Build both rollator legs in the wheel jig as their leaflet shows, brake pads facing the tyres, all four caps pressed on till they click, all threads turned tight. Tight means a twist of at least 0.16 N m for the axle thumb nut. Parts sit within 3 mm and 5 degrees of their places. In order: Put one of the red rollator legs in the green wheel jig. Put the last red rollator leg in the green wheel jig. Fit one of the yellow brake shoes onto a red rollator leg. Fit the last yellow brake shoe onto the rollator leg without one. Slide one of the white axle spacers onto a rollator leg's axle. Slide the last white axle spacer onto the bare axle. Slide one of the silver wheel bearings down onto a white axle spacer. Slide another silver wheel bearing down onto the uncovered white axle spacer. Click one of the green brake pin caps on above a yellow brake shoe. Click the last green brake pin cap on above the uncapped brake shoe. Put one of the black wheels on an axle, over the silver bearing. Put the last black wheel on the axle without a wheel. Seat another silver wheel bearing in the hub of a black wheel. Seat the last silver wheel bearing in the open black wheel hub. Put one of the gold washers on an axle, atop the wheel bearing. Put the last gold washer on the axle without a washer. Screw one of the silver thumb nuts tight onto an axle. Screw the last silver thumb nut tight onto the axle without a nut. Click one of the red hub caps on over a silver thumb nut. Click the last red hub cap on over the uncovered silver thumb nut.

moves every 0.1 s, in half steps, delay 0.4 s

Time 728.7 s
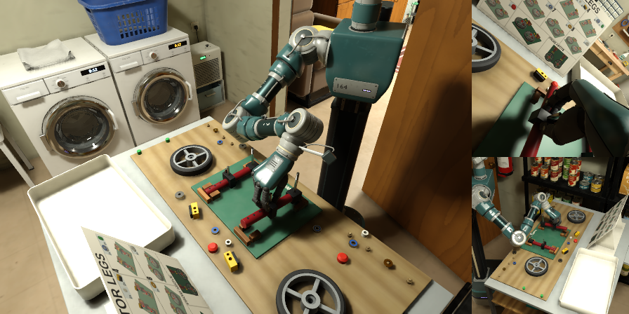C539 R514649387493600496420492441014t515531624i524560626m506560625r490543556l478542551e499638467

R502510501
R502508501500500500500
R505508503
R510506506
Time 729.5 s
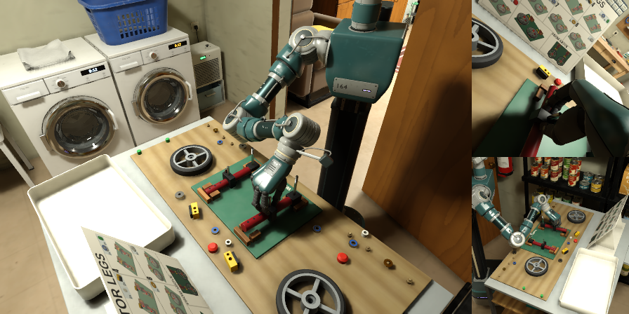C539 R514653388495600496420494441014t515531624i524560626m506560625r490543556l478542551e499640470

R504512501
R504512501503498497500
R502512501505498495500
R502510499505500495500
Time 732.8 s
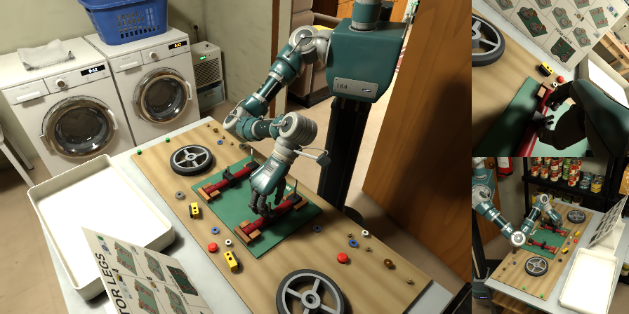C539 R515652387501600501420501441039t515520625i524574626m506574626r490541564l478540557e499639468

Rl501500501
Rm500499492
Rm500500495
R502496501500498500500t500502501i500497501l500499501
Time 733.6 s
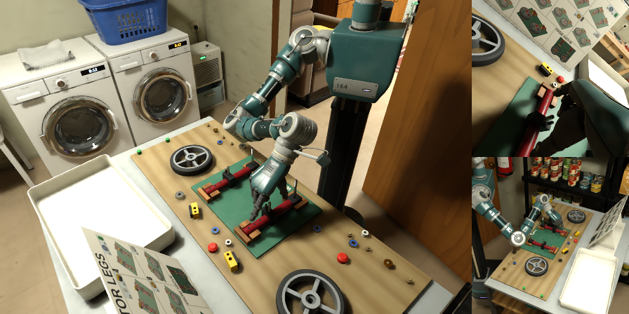C539 R515652387501600501420501441071t515488623i515606624m506543577r490540566l479540559e499639468

R457466450498442501500i500495500
R456478446500438500500t500503498i500496500
R456490446499436498500t500497500i500497500
R456498446498436499500t500508501i500487500m500500498r500500498l500500498
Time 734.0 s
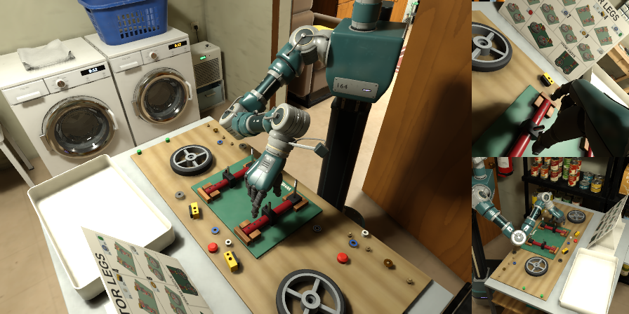C539 R511645383501600501433501426052t515501626i515593625m506543575r490540566l479539560e496635467

R456508448496436501500t500503500i500498500m500501500r499500500l501500500
R457518450496436501500t500501499r500500501
R459534449498436499500t500498499m500500501r500500501l500500501
R461546451498438499500i500500499
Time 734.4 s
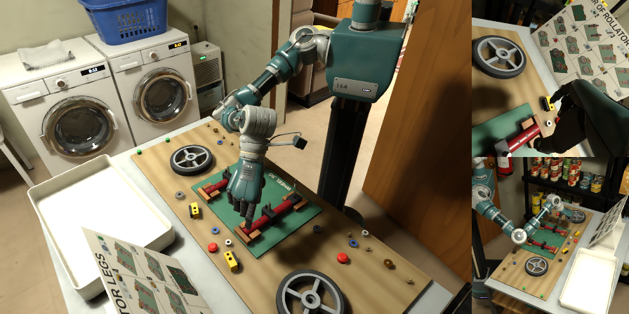C539 R502641372501600502473502404046t515503625i515586626m506543575r490540566l479539560e491628467

R471556463498450501500t501510500i501489499m500500498r500500498l500501498
R481558478498462501500t500502500i500501500m500500499r500500499l501500500
R493550490498478501500t500501500r500500501
R499538496m500500501r500500501l500500501
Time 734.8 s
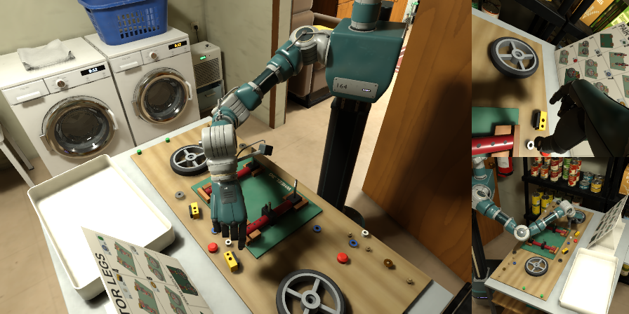C539 R493645362500600501514501401043t515506625i515585626m506544574r490540566l479539560e491623462

R502522501
R503508503501500502500
R502498501
hold
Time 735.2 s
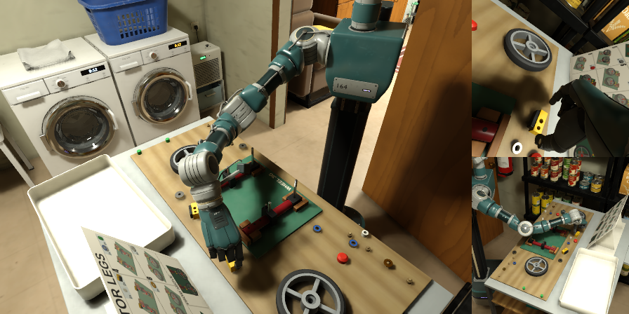C539 R488658356501600501542500409040t515509625i515584625m506544573r490540566l479539560e496621454

R502500501t500503500i500497500
R502508501t500505500i500495500
R502518501i500495500
R503522503t500504500i500495500
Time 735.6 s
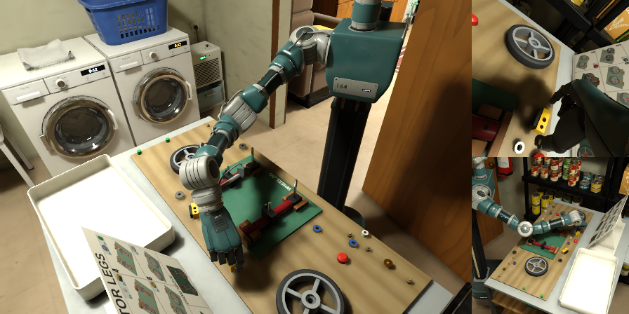C539 R488660356500600501542501409041t515508625i515585625m506544574r490540566l479539560e497622454

R501520504t500503500i500495500
R501514502t500503500i500495500
R502508501t500503500i500495500
R504502501t500504500i500495500
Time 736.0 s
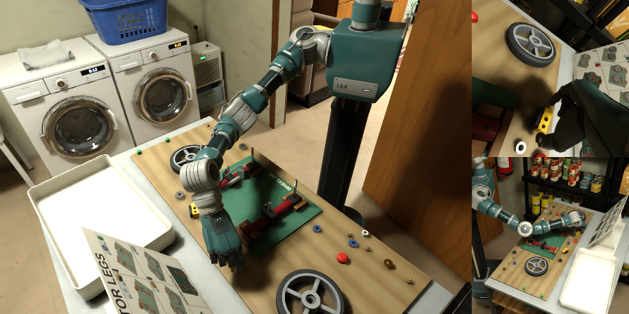C539 R488662356500600501542501409035t515512625i515581625m506544574r490540566l479539560e497622454

Rt500504500i500495500
Rt500505500i500498500
Rt500504499i500495499
Rt501510498i501490498m500500497r500500497l500500497
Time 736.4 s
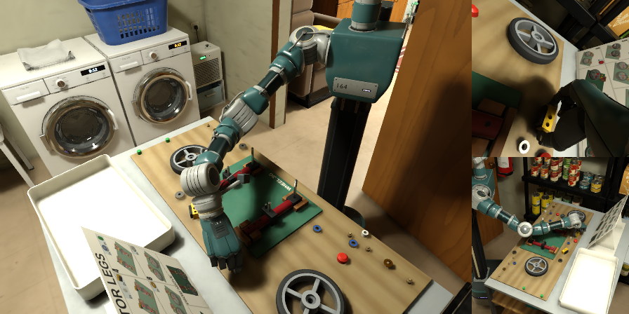C539 R488665356500600501542501409029t515516625i515576625m506544574r490540566l479539560e498624454

Rt501514498i502485497l501500497
Rt501514498m500500497r500500497
Rt501515498i501485497m500500497r500500497l501501497
Rt501515497m500500497r500500497
Rm500500497
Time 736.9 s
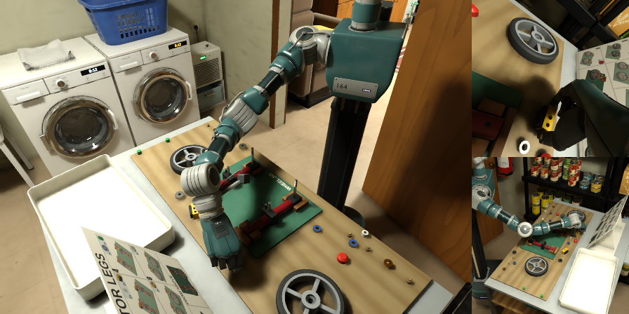C539 R488665356500600501542501409025t515518624i515573625m506544573r490540565l478539558e498624454

R502496501m500500497r500500497l500500498
R502482501
R503466503m500500497r500501497l500500498
R509446508500498500500
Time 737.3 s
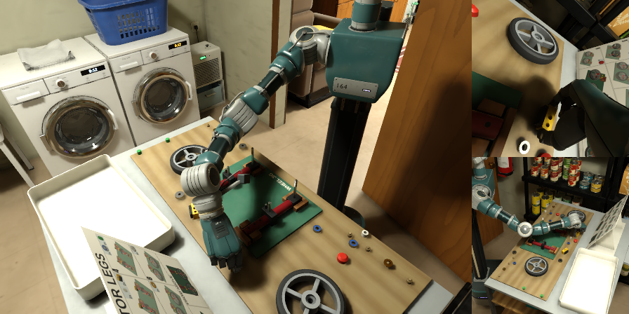C539 R488665356500600501542501409024t515519624i515572625m506544569r490540561l479540555e498624454

R515432517500494500500m500500497l500501498
R527420530498492501500m500501498r500501499e474484520
R542422546500490500500
R555436563500488500500
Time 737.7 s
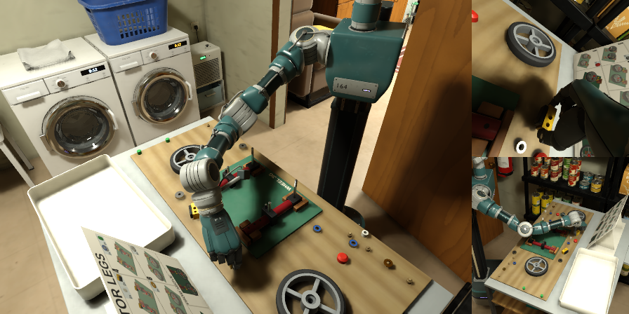C539 R488661357500600501542501409024t515519624i514572625m506544566r490540558l479540553e497623455

R564450571499486498500r499501499l500501499
R567466577501486498500
R570478578502488499500
R564494573502492499500
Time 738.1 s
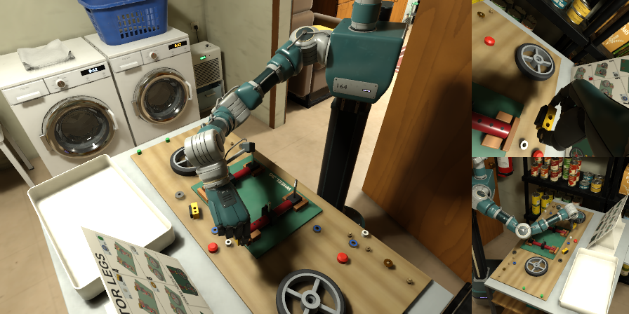C539 R493647362499600500547500412025t515519624i514572625m506545563r490541557l478541551e492620459

R555504563501494498500
R539516543501496498500
R523522523t500514498m500500499r500501500
R511516509
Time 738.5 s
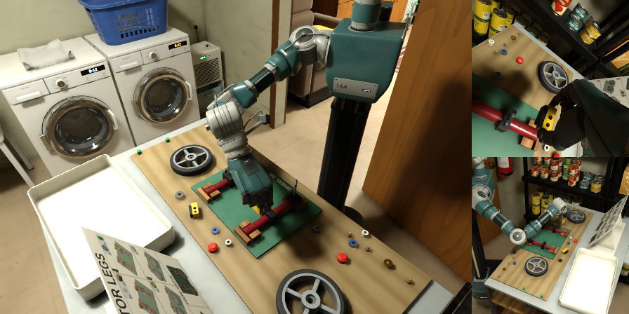C539 R508638380499600499556500417025t515519624i514572625m506545563r490542556l478542551e487624470

R505506503
hold
hold
hold
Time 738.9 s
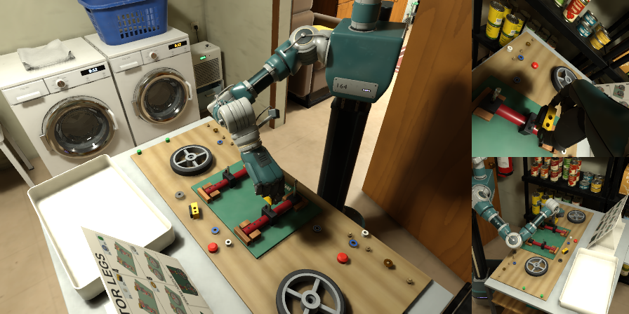C539 R514642388500600500557500418025t515519624i514572625m506545563r490543556l478542550e486628478

R506500500500498500500
R508502500501496502500
R506506500
R504508499
R502510501
R502510501
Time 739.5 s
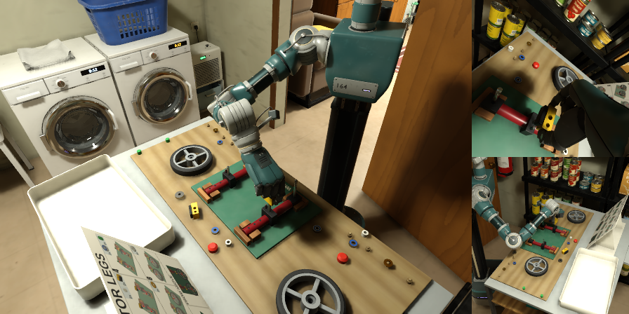C539 R515642388501600500558500418025t514518625i515572625m506545562r490543556l478542550e487629478

R502510501
R504510501
R504510501
R502508501
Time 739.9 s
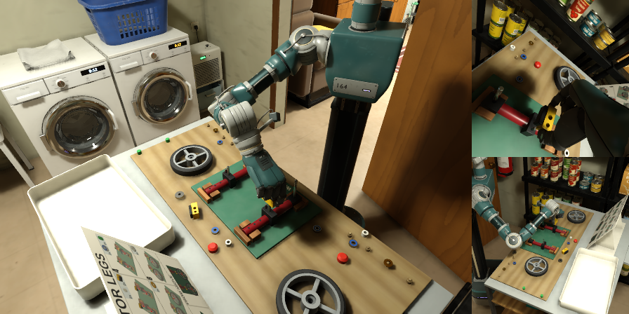C539 R515644388500600500559501419025t514518625i515572625m506545562r490543556l478542550e487629478

R502508499
R502510499
R504510501
R502510501
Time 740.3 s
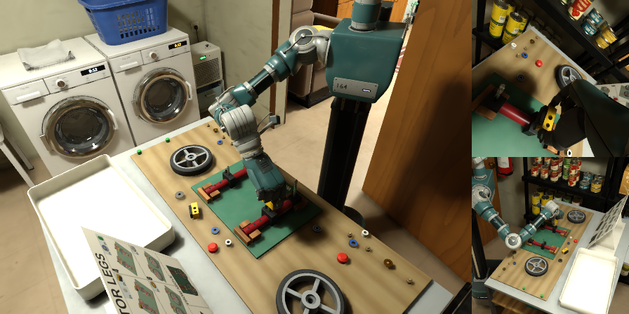C539 R515646388500600500559500419025t514518625i515572625m506545562r490543556l478542550e487630478

R502510501
R502510501
R502510501
R502510501t500515497i503485497
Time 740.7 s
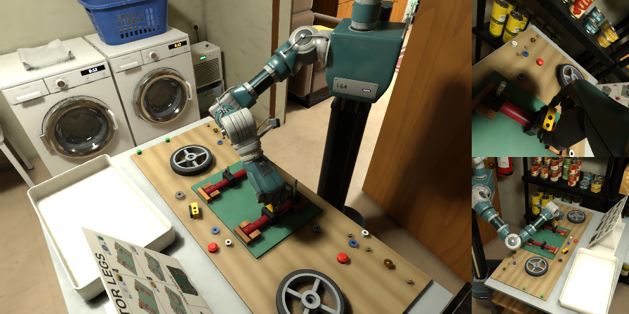C539 R515648388500600500559500419025t514518625i515572625m506545562r490543556l478542550e488631479

R502508501
R502508501
R502510499
R504510499
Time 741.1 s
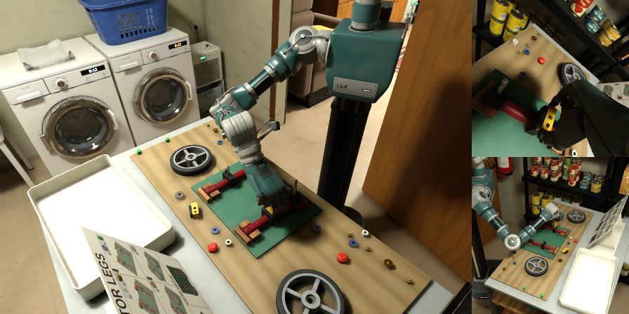C539 R515651388500600500559500419025t514518625i515572625m506545562r490543556l478542550e488632480

R504504501
hold
R502502501
hold
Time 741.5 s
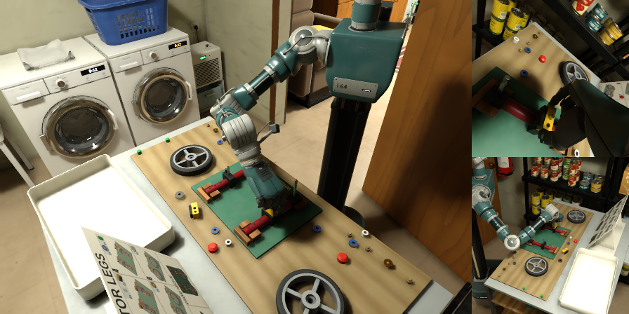C539 R515653388500600500559500419025t513519624i516572625m506545562r490543556l478542550e488633480

Rt502511498i500489498
R502500501t501504500i500496500
Rt500499500i500501500
R502498501t500499500i501501500
R502494501t500498500i501502500
R502486501t500498500i501502500
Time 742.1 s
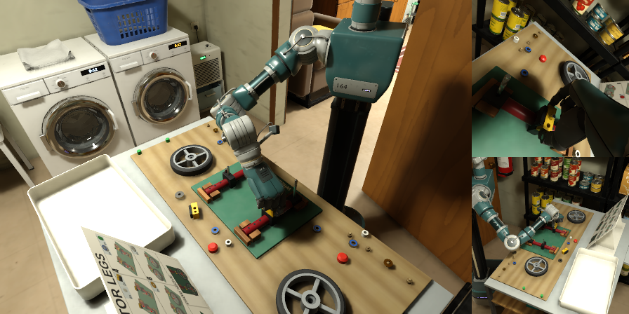C539 R515653388500600500559500419025t513518624i516572625m506545562r490543556l478542550e488633480

R502476501t500495500i500506500m500500502r500499501l500499501
R504464501t501491500i499510500m500499506r500500503l501497503
R504456499t501493500m500498507r500499504l500498504
R504468499m500499508r500499503l501498506
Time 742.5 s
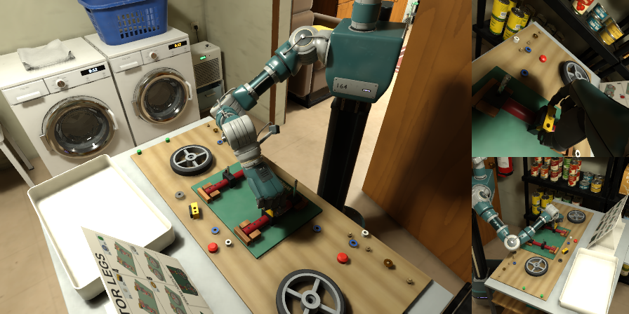C539 R515653388500600500559500419028t513517624i516574626m506545562r490543556l478542550e488633480

Rt501499500m500500506r500497504
Ri499501500r500498504l501500504
R502500501m500500502
Rm500500501r500500502l500500502
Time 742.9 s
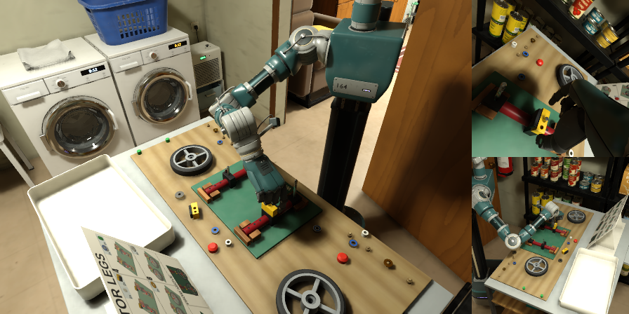C539 R515647388500600500559500419038t514510624i516582626m506544566r490542558l478540552e487631479

Rm500500501r500500502
Ri500501500m500500501
Rt500496501i502506501m499501512
Rt500488500i505514500m499511532
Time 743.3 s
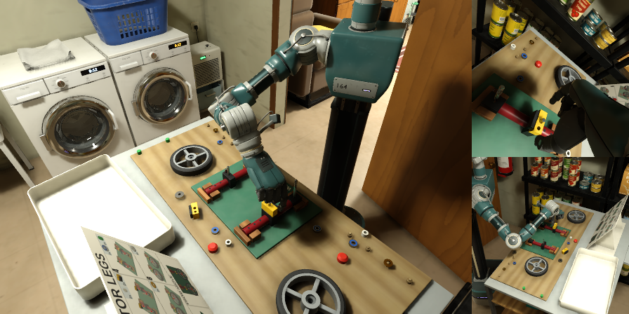C539 R515645388500600500559500419041t515508624i515585626m506543573r490540563l479539558e487630478

Rt500483499i506517499m499540547
Rt500484498i506514498m501559539r500500501
Rm501545520
Ri503503499m501526502
Rm500512499
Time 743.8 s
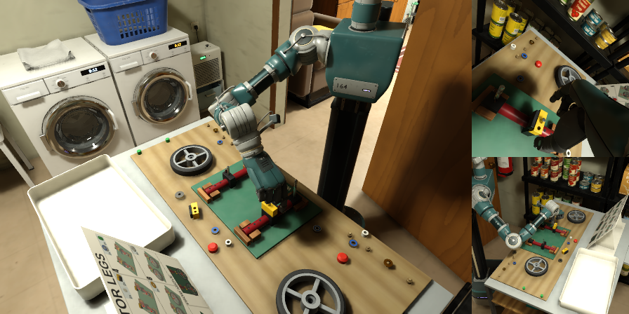C539 R515645388500600500559500419049t515503625i517592627m505544587r490540565l478539559e487630478

hold
R490494503500508500500t500505501i500494500m500492500
R471486508500522500500t500511501i500489500m500488500
R449484512500542500500t500513501i500488500m500488500
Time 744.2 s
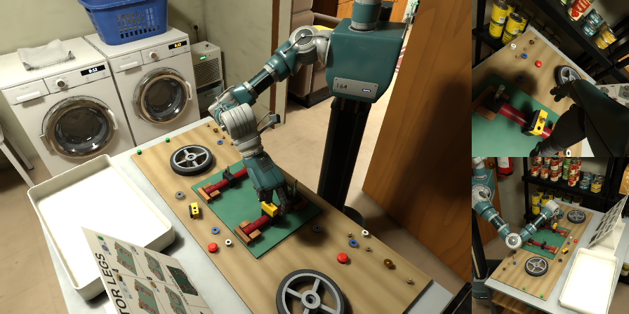C539 R515645388500600500559500419096t515488623i523605625m506599626r490540566l478539559e487630478

R432490515500558500500t500513500i500488500m500490500
R428496516500568500500t500512500i500487500m500488500
R432498515498572501500t500513500i500487500m500488500
R439500513499572502500t500513500i500489500m500489500
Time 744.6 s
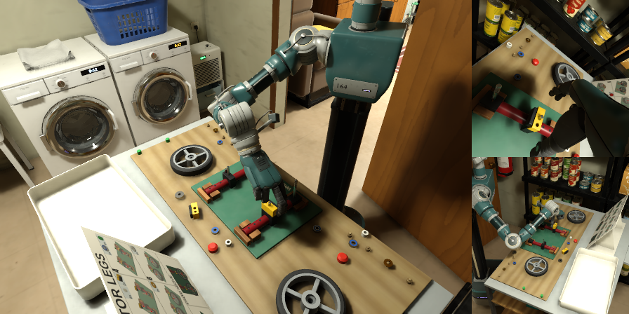C539 R512644388500600501553500415090t515493624i523598625m506597625r490540566l478539559e486629480

R441502513501572502500t500505500i500499500m500499500r500501499
R443506512500574500500t500499500i500499500m500499500r500501500
R443508512500574500500t500502500i500499500m500497500
R443508512501572502500t500504500i500497500m500496500
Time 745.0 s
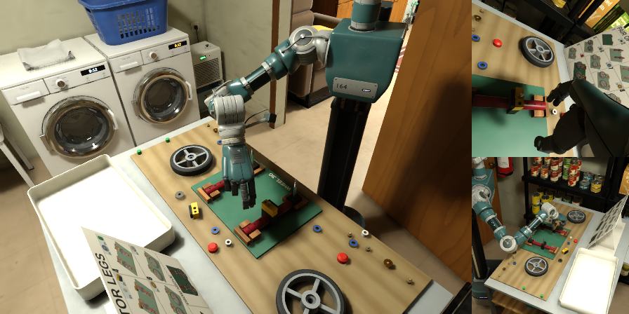C539 R499643391501600501515500401063t515506624i523584625m506586625r490540566l478539559e483629488

R443512512502572501500t500502500i500498500m500498500
R441518513502572501500t500502500i500499500m500499500
R437522514501572502500t500507499i500496500m500496499r500500498l501500499e508504477
R437532514501570502500t500502500i500499500m500499500r500499500l501500500e509504479
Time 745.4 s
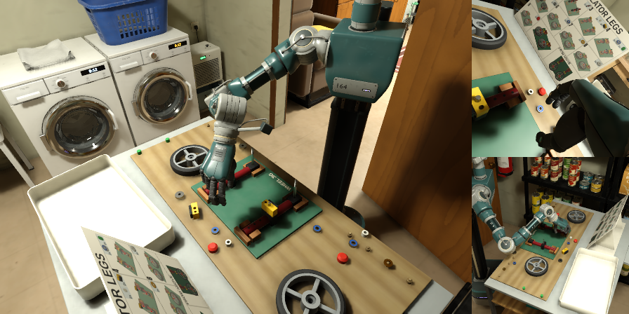C539 R484644394501600500455500410051t515513624i523579625m506580625r490541566l478539559e483630490

R441544513500564500500t500499500
R459550510502546499500i500502500r500500501l500500501
R481548505502524501500t500498500
R494534502501508502500
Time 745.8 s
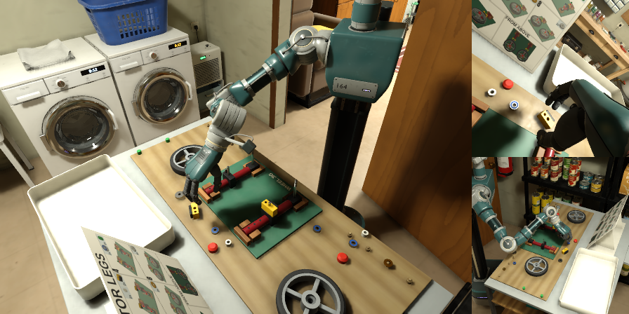C539 R472647396500600500420500440045t515517624i523577625m506577625r490541566l478539559e485631487

hold
hold
R504498501
hold
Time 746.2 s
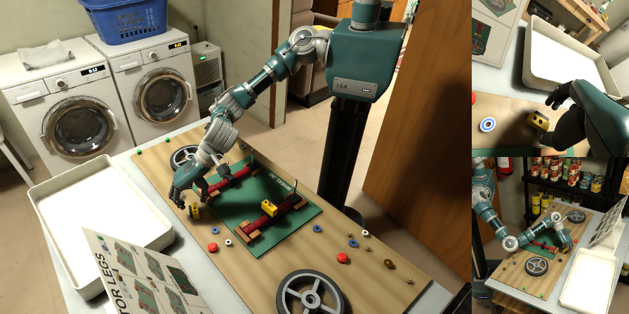C539 R461657398500600500403501477044t515517624i523576625m506576625r490540566l479539560e488634484

R502504501500502500500t500505500i500495500m500495500
R502514501
R504524501501504502500m500495500
R504524501t500504500i500495500m500495500
R502518501502502499500t500504500m500495500
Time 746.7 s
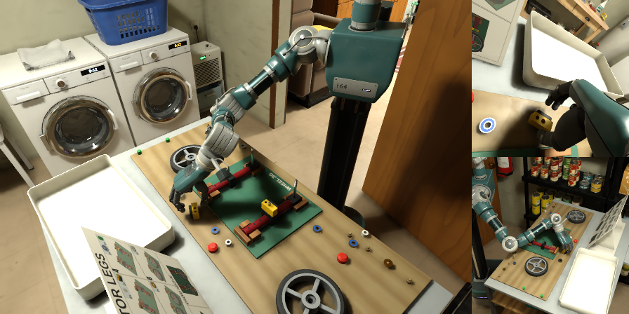C539 R461659398500600500403500478044t515517624i523576625m506576625r490540566l479539560e488634484

R503512503i500496500m500495500
Rt500504500i500495500m500495500
R502500501t500504500m500495500
Rt500504500i500495500m500495500
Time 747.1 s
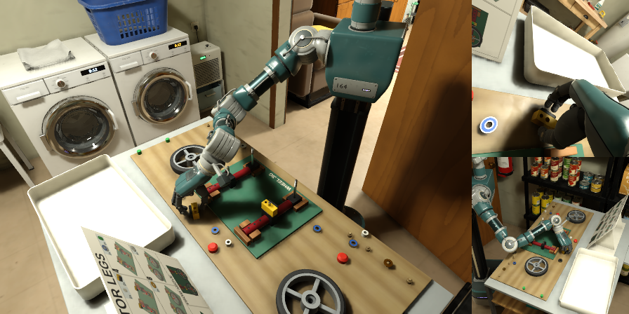C539 R461664398500600500402500480033t515522624i523571625m506570625r490540566l479539560e489636484

Rt500501500i500499500m500499500
Rt500506498i500498499m500498498r500500499l500500499
Rt501512497i499496499m500495498r500500497l501500497
Rt501515496i499494498m500493497
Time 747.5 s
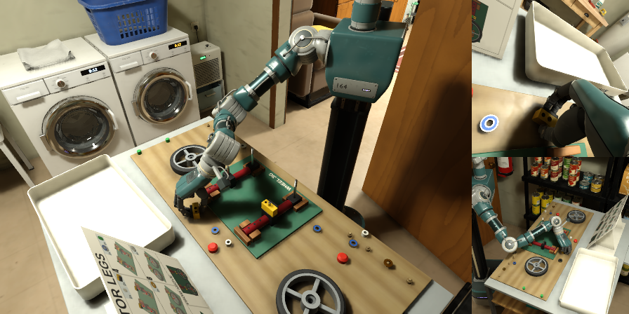C539 R461665399500600501402500480024t515526624i523565625m506564626r490540566l479539560e489637484

Rr500500497
Rt501514497i499493498m500492497r500500497l501500497
hold
Rr500500497
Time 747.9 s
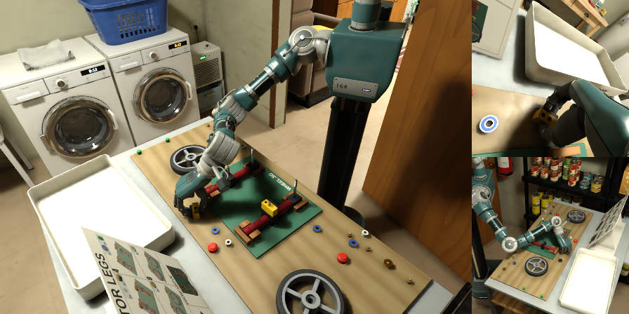C539 R461665398500600501402500480022t515527624i523565625m506564625r490540564l479539558e489637484

R502490501498498501500t501514496r500500497l500500498
R502476501498494501500
R504462501500478500500
R507454502500456500500r500501498l500501498
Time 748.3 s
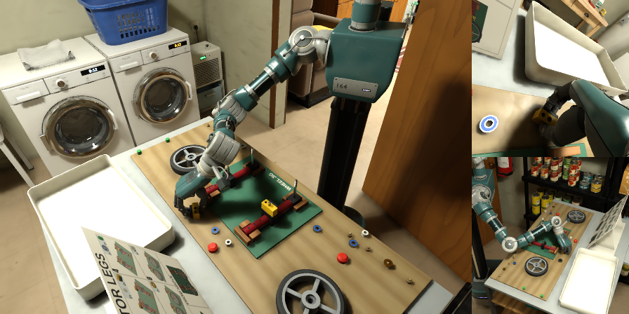C539 R461665399500600501402500480021t515527624i523564625m506563625r490540561l479539555e489637484

R508454506500438500500
R510460512500432500500e470470554
R512464513500432500500r499501499l500501499e472468556
R514468513500432500500
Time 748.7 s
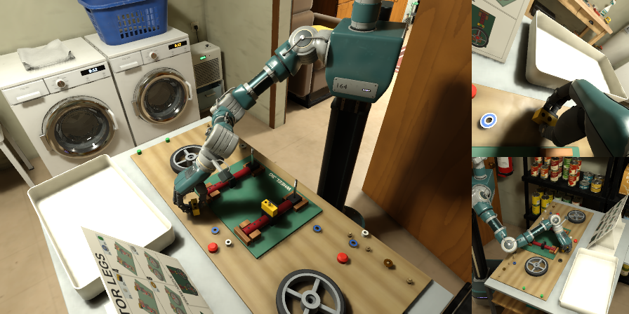C539 R461661399500600501404500473021t515528624i523564625m507563625r490540559l479539553e488635486

R516472512499430498500
R516474514499430498500r500502499l500501500
R515476515499432498500
R517478516499432498500
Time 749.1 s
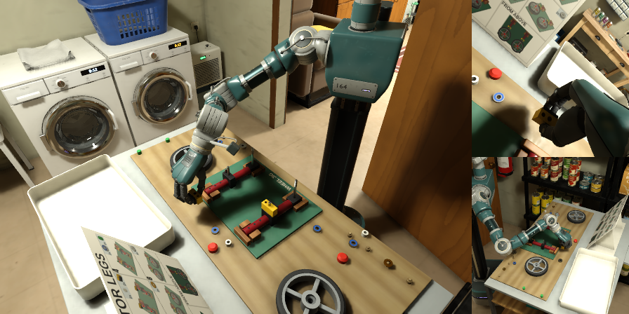C539 R463652401499600501431500428021t515528624i523564625m507563625r490541557l479541551e482629496

R517480516498432499500
R517482516498432501500
R518484518500430500500
R518484518500430500500
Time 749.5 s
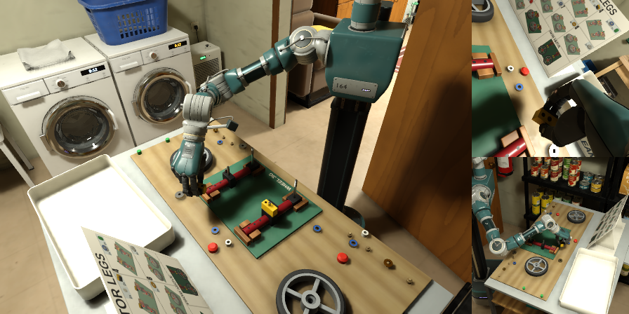C539 R466647403500600501475501403021t515528624i523564625m507563625r490543556l478542551e479624504

R519486517499432498500
R519488517502432499500
R520488519502432499500
R520490519500430500500
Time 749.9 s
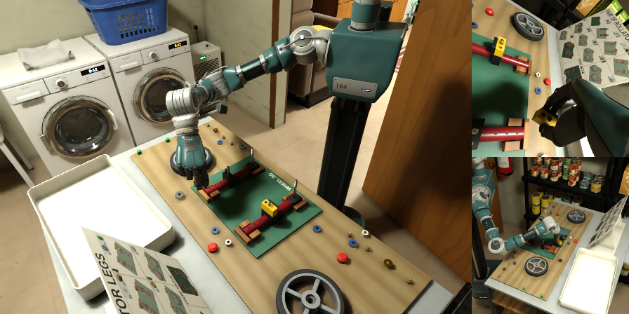C539 R468644407499600501519501402021t515528624i523564625m507563625r490543556l478542551e478621505

R520492519500432500500
R522492519500432500500
R522490521500432500500e494472464
R523492523502432501500e489456476
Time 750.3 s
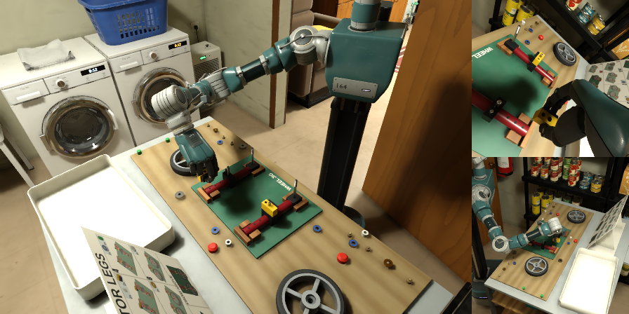C539 R472641410500600501564501423021t515528624i523564625m507563625r490543556l478542551e477620499

R521492523502432501500e488448480
R521494523500432500500e490452480
R524496524500432500500e492454486
R527498528500432500500e492456488
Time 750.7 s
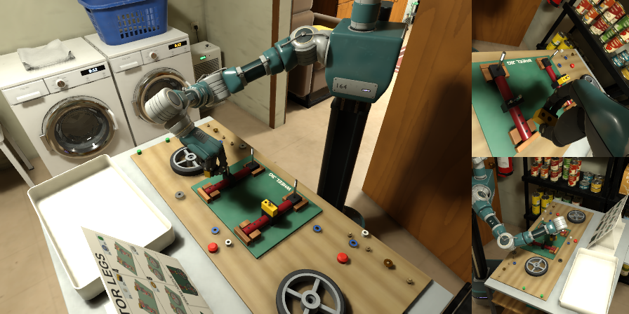C539 R476640415500600500595500470021t515528624i523564625m507563625r490543556l478542551e477617491

R531500529502432499500e495456489
R534502532502432499500e494450493
R532508531500446500500e494456500
R521518523500470500500e495470505
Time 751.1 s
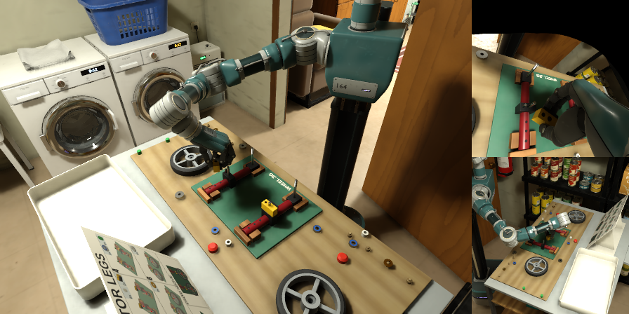C539 R480639419500600500599500514021t515528624i523564625m507563625r490543556l478542551e475606488

R515520515e497484505
R508510506500498500500
hold
hold
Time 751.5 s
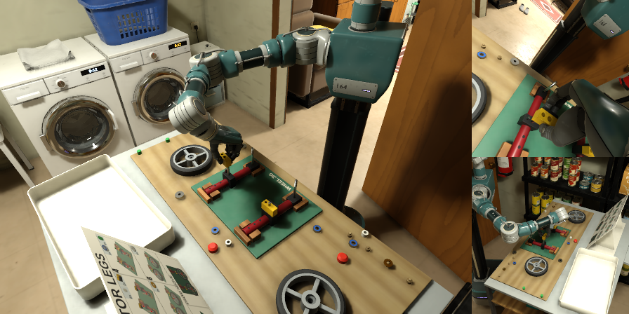C539 R486640425500600500582500557021t515528624i523564625m507563625r490543556l478542551e473597487

R502500499
R504502499500498500500
R506504498e500492494
R504506499e500490494
R502508501e499492498
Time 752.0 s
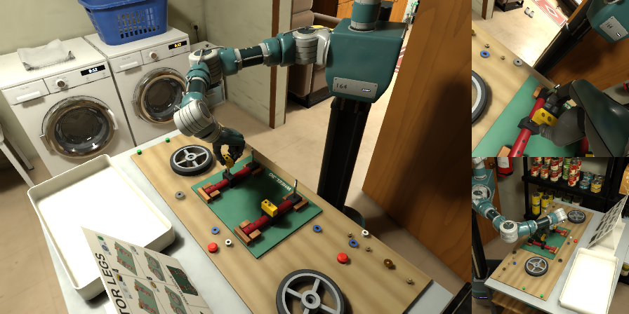C539 R488642427500600500579500562021t515528624i523564625m507563625r490543556l478542551e473594488

R502510501
R502508501
R502508501
R502510501
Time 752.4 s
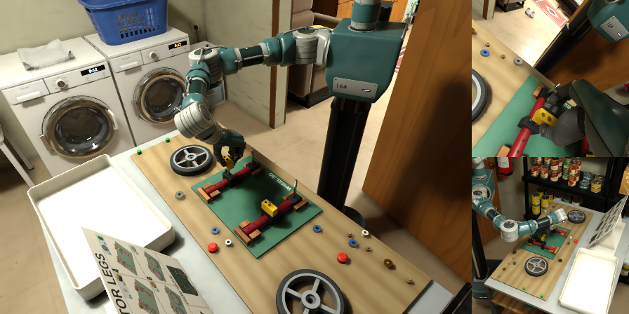C539 R488643427500600500578500562021t515528624i523564625m507563625r490543556l478542551e473593488

R502510501
R504510501
R504508501
R502508499
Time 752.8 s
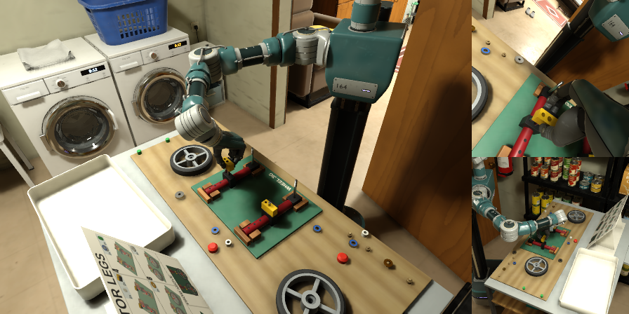C539 R488645427500600500578500562021t515528624i523564625m507563625r490543556l478542551e473593488

R502508499
R504510501
R504510501
R502510501
